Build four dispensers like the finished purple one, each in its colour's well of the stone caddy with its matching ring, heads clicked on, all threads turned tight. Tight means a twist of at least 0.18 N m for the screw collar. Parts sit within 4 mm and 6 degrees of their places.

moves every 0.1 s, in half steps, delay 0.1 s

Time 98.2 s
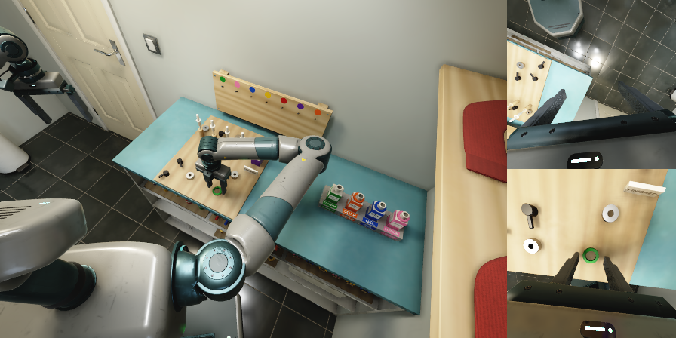C556 R469716369500600499589499454060e552639357 L341651401500600500400500490128e295596330

hold
R500498498
hold
hold
R504498498
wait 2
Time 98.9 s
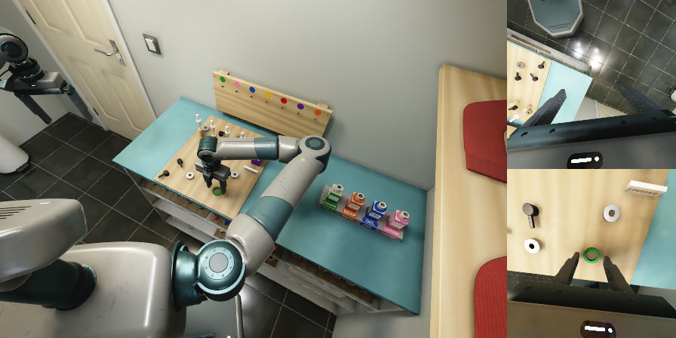C556 R469716369500600500589500454060e552640357 L341651401500600500400500490128e295596330

hold
hold
R500510500
R502522500
R502528498
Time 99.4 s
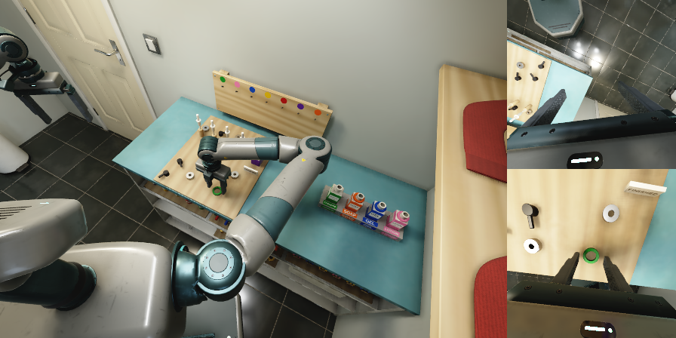C556 R469717369500600500589500454060e553640357 L341651401500600500400500490128e295596330

R502526498
R500518498
hold
hold
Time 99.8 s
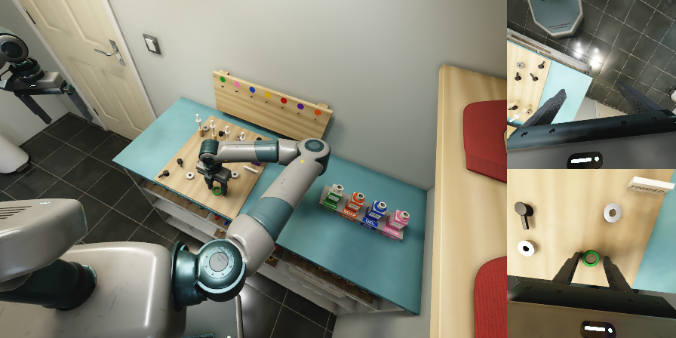C556 R469721370500600499589500454060e552642357 L341651401500600500400500490128e295596330

hold
hold
R500498498500500500460
R500498498500500500460
R500498498502500500460
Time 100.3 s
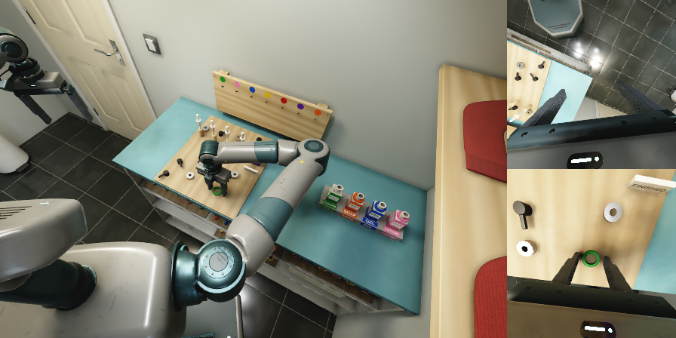C556 R469722369500600500589500454058e552643357 L341651401500600500400500490128e295596330

R500498498502500500490
R502494498500500500490
R508476499500500500490
R520454498
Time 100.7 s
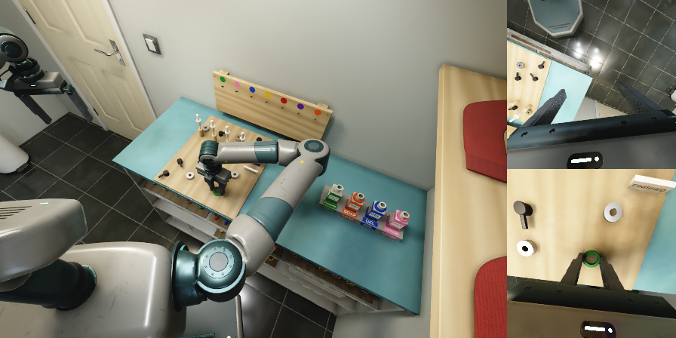C556 R469721369500600500589500455041e553642357 L341651401500600500400500490128e295596330

R553442495502500500500
R591438490504500498500e576460435 Le504504504
R628446487506500497500e603460403
R650454485509500495500
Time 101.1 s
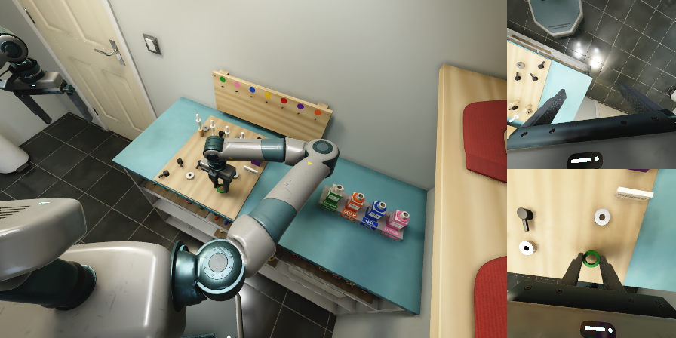C556 R476714369500600501589500455041e559638352 L341651401500600500400500490128e295596330

R660460484509500493500
R662462484511500493500
R662462484511500493500
R662462484511500493500
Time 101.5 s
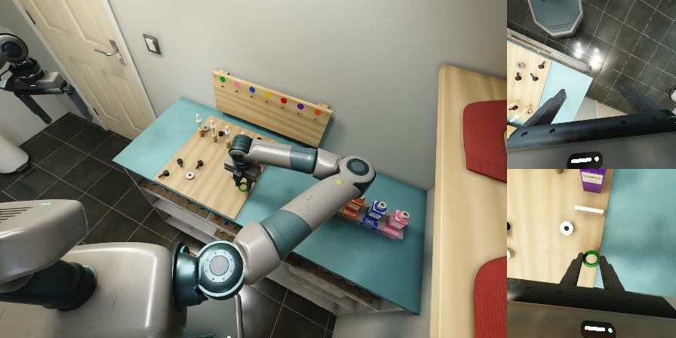C556 R501707367503600506589500455041e577634330 L342651401500600500400500490128e295597330

R664462485511502493500
R664464485511502493500
R664462485513500493500
R664462485513500491500
